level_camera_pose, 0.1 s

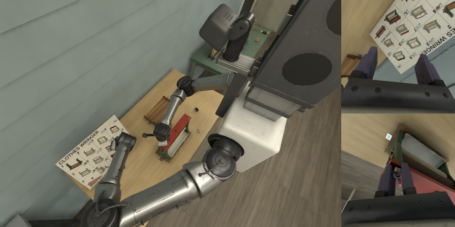R -13 972 390, 0 100 1, -11 -1 99, 16. L -238 859 313, -39 91 16, -92 -40 2, 74. Base. Camera 1203, 4 85 53, 100 -4 0
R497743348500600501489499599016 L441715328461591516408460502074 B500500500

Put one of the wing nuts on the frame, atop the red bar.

R496743348500600501539499592000 L440715328
